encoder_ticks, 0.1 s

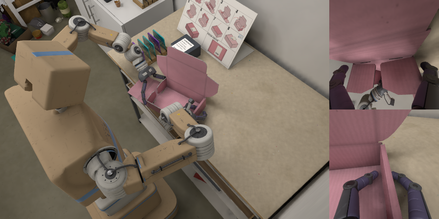R joints 88 17 -112 105 -54 -61 -109, 512 -117 866, 79 9 -61, 11 -99 0, 26, tips 0 -21 145, 0 21 146. L joints 87 38 -109 92 -27 21 -29, 427 88 867, 2 -74 -67, 100 2 1, 126, tips 0 90 136, 0 -89 137. Torso joints 471. Base. Camera 60 -624 1968, 25 48 -84, 79 -60 -11
3045,2241,777,3244,1435,1358,809,26,0,-21,145,0,21,146,3034,2480,809,3099,1743,2288,1721,126,0,90,136,0,-89,137,471,0,0,2048

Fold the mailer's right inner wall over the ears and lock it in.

3041,2243,732,3240,1525,1342,762,34,0,-29,147,0,21,146,3035,2478,809,3095,1742,2291,1722,126,0,90,136,0,-89,137,470,0,0,2048
